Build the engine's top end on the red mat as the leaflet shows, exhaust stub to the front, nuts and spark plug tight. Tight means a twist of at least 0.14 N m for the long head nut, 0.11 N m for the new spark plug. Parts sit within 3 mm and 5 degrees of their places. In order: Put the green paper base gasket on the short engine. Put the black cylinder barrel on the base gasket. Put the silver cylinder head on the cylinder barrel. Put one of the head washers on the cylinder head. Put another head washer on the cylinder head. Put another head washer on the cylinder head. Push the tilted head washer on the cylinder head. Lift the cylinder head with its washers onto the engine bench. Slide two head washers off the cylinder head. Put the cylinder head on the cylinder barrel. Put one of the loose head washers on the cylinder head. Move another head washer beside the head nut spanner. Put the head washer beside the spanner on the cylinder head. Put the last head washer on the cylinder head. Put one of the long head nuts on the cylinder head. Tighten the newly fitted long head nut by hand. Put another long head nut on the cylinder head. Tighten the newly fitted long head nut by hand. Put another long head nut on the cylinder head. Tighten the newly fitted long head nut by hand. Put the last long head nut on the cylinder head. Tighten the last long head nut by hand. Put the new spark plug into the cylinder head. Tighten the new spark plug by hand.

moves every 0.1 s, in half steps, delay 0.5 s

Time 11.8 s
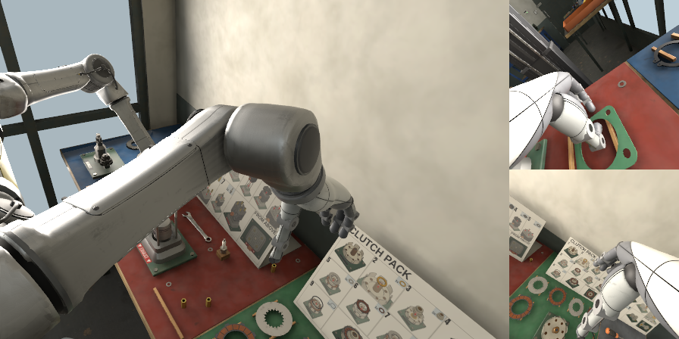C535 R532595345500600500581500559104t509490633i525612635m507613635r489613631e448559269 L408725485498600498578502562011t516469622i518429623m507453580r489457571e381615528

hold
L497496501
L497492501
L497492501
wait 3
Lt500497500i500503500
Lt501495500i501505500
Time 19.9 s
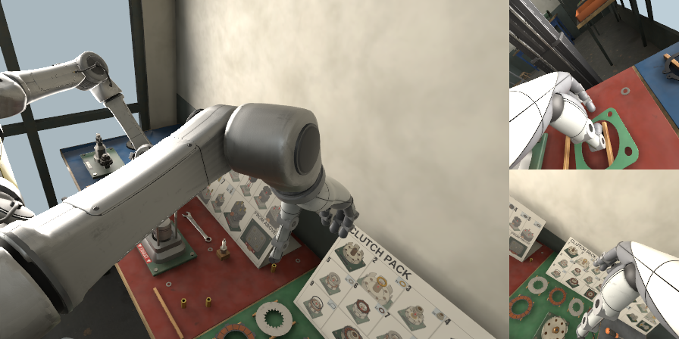C535 R532595345500600500581500559104t509490633i525612635m507613635r489613631e448560269 L406724485498600498568502574012t516470623i518429624m507453580r489457571e376614530

Lt501494500i500505500
Lt501494500i500505500
L498498499i500505500
L498494499t500498499i500501499
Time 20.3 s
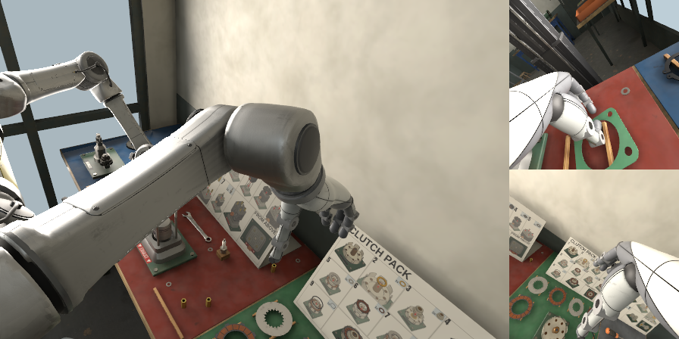C535 R532595345500600500581500559104t509490633i525612635m507613635r489613631e448560269 L406724485498600498568502574003t517464623i518434624m507453580r489457571e376614530

L498490499t501495498i501505498m500500499r500500499
L497486501t501496498m500500497r500500497
L497482501m500500497
L497478501m500500497r500500497
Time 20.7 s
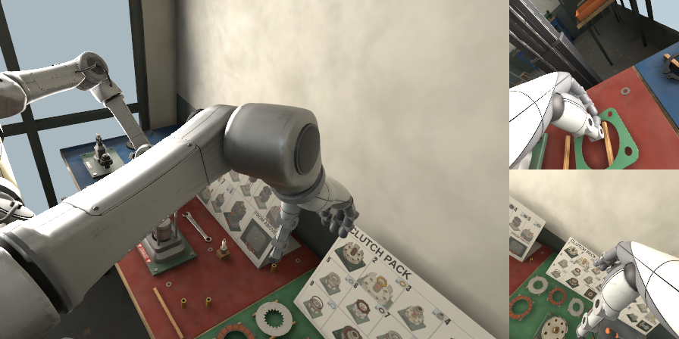C535 R532595345500600500581500559104t509490633i525612635m507613635r489613631e448560269 L406724485498600498568502574000t519455623i519440624m507453580r489457571e376614530

L497478501m500500497r500499497
L497480501i501503498
L498486499m500499498r500499498
hold
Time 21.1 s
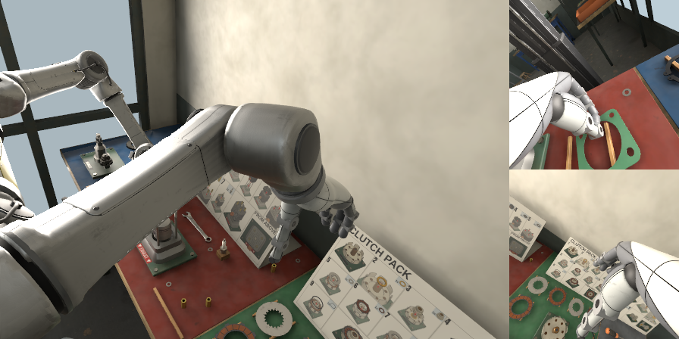C535 R532595345500600500581500559104t509490633i525612635m507613635r489613631e448560269 L406722485498600498568502574000t519454622i519442624m507453578r489457569e375612530

Lt501497499i500502499
hold
Lt500498499
Lt500499499i500501499
